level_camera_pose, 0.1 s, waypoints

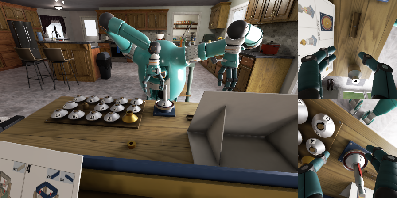R 29 307 817, 0 100 -1, 88 0 47, 91, tips 0 -55 146, 12 54 147, -12 53 147. L 350 220 627, -1 100 0, 1 0 100, 57, tips 0 37 146, 12 -37 147, -12 -37 147. Base. Camera 423, 0 42 91, 100 0 0
R507577454500600499588500547091t500500500i500500500m500500500 L588555407499600500501500600057t500500500i500500500m500500500 B500500500

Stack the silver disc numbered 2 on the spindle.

R500578455499600500589501545092 L587555407499600499501501600057t500501500
